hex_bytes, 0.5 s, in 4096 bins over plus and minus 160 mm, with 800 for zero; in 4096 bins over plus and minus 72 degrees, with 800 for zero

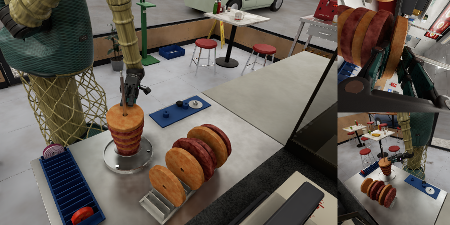R -143 521 719, -3 15 -99, 0 -99 -15, 26. Camera 744, 3 60 80, 100 -5 0

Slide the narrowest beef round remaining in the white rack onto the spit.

8A58905A28797CA820C47
